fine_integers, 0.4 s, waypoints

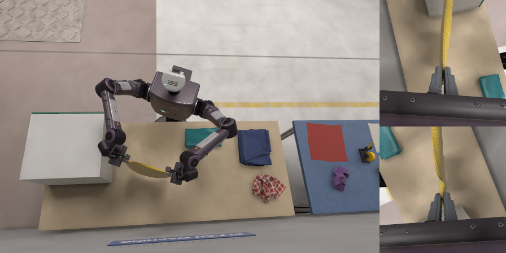R 534 -127 1366, 0 33 -94, 100 0 0, 4. L 533 129 1366, 0 -44 -90, -100 0 0, 4. Base. Camera 717 151 2686, -34 0 -94, -27 96 10
53448,-12724,136579,-20430,-20397,-3473,438,53323,12945,136592,19687,-19649,4610,408,0,0,0

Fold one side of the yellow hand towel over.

53503,-12916,136979,-20421,-20402,-3453,0,53515,13001,136992,19690,-19654,4561,174,-20,15,3
